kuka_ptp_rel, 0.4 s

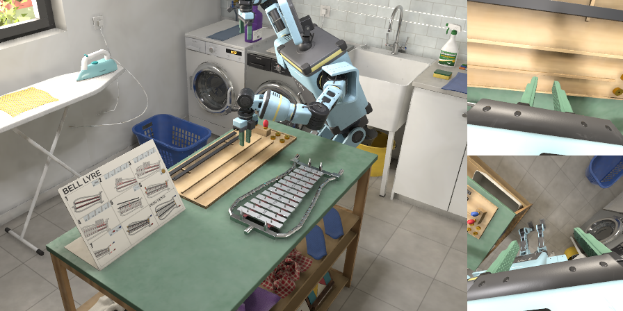R joints 14 140 55 102 -36 102 -131, 361 -238 385, 0 0 -100, 0 -100 0, 110. L joints 113 51 -68 78 -98 105 -37, 581 395 107, 0 0 -100, -88 -47 0, 30. Torso joints 379. Base. Camera 1207 2139 1145, -27 -81 -51, -95 31 0

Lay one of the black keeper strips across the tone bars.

L: PTP_REL {A1 0.74, A2 -9.70, A3 -1.77, A4 1.59, A5 -0.02, A6 -0.26, A7 -24.15}
